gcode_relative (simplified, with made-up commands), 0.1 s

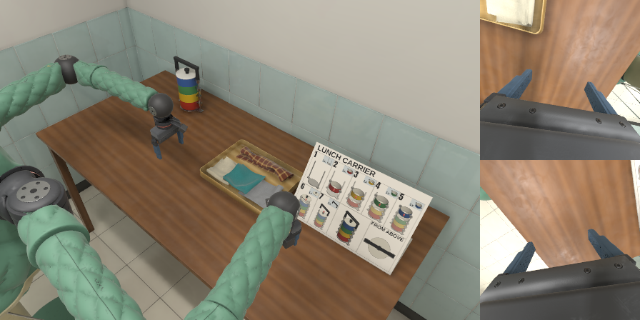R 449 -751 955, 4 2 -100, 91 -40 3, 104. L 626 -161 955, 4 0 -100, -99 13 -4, 103. Base. Camera -161 -1022 1931, 61 41 -68, 55 -83 -1

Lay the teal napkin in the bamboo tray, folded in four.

T1 G91 G1 X-9.0 Y-11.1 Z2.5 A-0.2 B0.3 C-0.6 S106.8
T2 G91 G1 X-3.3 Y7.0 Z2.4 A0.1 B0.5 C0.2 S106.7
